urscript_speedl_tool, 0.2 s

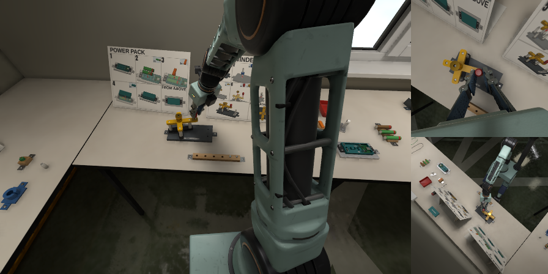R -40 498 565, -25 92 30, 78 0 62, 19. Base. Camera 1427, 0 76 65, 100 0 0

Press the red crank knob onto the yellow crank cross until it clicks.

speedl(in_tool([-0.011, 0.000, 0.030, 0.00, 0.00, 0.00]), a=5)
rq_move(254)
set_base([0.000, 0.000, 0.00])
